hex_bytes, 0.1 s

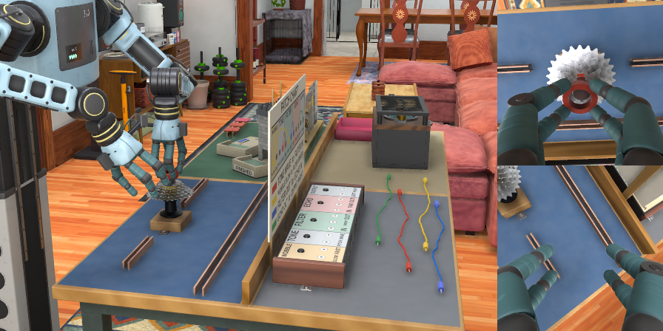R -214 473 1424, 48 85 24, 68 -18 -71, 61, tips 19 -39 131, 19 39 131, -19 39 131, -19 -38 131. L -198 517 1674, 0 100 1, 28 -1 96, 20, tips 19 18 131, 19 -18 131, -19 -20 131, -19 20 130. Base. Camera 1482, 0 29 96, 100 1 0

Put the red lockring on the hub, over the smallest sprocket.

80080080080080080074380080080080080080080080080080080080080580A82D80E7E17F7F408008008008008067EE800800800800800800800800800
